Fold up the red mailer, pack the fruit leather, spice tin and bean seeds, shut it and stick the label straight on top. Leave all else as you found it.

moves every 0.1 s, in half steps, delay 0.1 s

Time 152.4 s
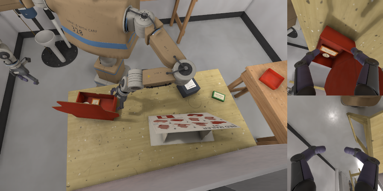C566 R332690349495598483595499469045t500469630i500530630e305604401 L467693324459591498547519414086t500552646i500449647e545618330

L626510502511460492500
L623510505509460492500
L626512505507458490500
L626512508507456490500
L624512509506456492500
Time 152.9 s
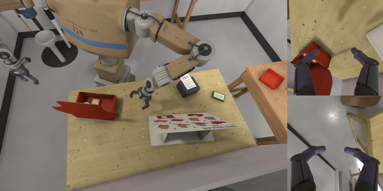C566 R332690349495598483595500469045t500469630i500530630e305604401 L501696324468594492577521439086t500552646i500449647e566613352

L623512511504456490500
Re500500497 L623510514503456489500e525484579
L623510516501456490500
L622510515501454490500
L624510518500454489500
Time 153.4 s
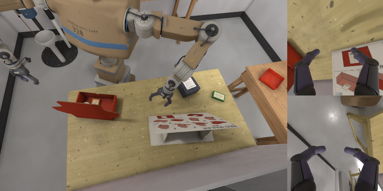C566 R332690349495598483595500469045t500469630i500530630e305604400 L535700326480597484596516476086t500552646i500449647e575607375

L620510519497454489500e505488557
L621508521497454489500e502494551
L621508524497454489500e501494547
L620508525494456489500
L621506526494454489500
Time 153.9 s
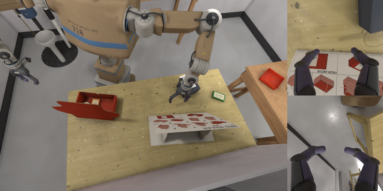C566 R332690349495598483595500469045t500469630i500530630e305604400 L568703331497598478598507518086t500552646i500449647e576604390

L621506529494454489500
L620506531493454487500
L619506535490454487500e498512524
L617506536490452487500
L614506539490452487500
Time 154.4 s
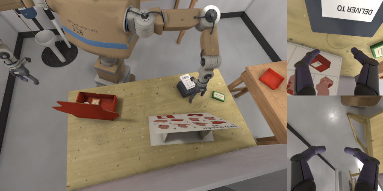C566 R332690349495598483595500469045t500469630i500530630e305604400 L601706339517595475582501557086t500552646i500449647e576604397

L617504542490452484500
L618504543489452483500
L614502542487454484500
L600502539489458486500
L583500533490464487500
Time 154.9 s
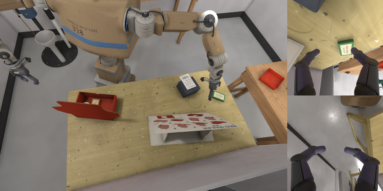C566 R332690349495598483595500469045t500469630i500530630e305604400 L633708349539590478550500586086t500552646i500449647e576609398

L548498520493478490500
L516496507
hold
hold
hold
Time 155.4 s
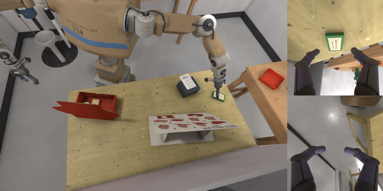C566 R332690349495598483595500469045t500469630i500530630e305604400 L642708353546586480538501592086t500552646i500449647e576613396

hold
L496498501
L494498500
hold
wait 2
L504506501t500493500i500505500
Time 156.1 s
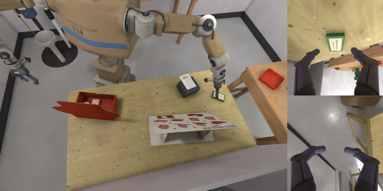C566 R332690349495598483595500469045t500469630i500530630e305604400 L642708352546586480539501592086t500552646i500449647e576613396

L511516500
L516526496t500495500
L524532493i500503500e495546466
L526528492e487566476
L517526494t500504500i500501500e483572483
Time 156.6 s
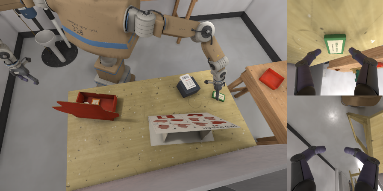C566 R332690349495598483595500469045t500469630i500530630e305604400 L646714351546586480539501592076t500546646i500454647e576620390

L507522499t500499500i500507500e486558483
L501514499i500501500e489534483
Lt500496500i500505500e496516490
L499498501t500499500i500498500
hold
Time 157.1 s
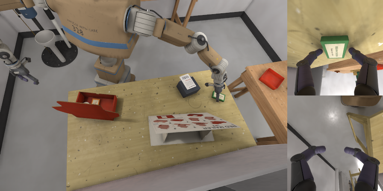C566 R332690349495598483595500469045t500469630i500530630e305604400 L648719350546587480539501592071t500545646i500458647e573632387

hold
hold
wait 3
L499494504
hold
hold
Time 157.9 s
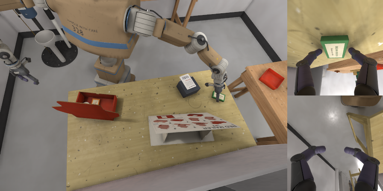C566 R332690349495598483595500469045t500469630i500530630e305604400 L649719350546586480539500592072t500545646i500456647e573632387

hold
Lt500489500i500512500
hold
Lt500488500i500512500
Lt500498499i500503499
Lt500495498i500508498
Lt500492498i500514497
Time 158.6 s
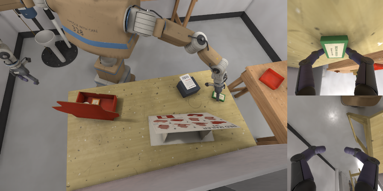C566 R332690349495598483595500469045t500469630i500530630e305604400 L649719350546586480539501592055t500536646i500464647e573632387

L499496501t500491498i500515497
Lt500489498i500516497
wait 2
L497486503
L497470503
L496448501500502500500e508472528
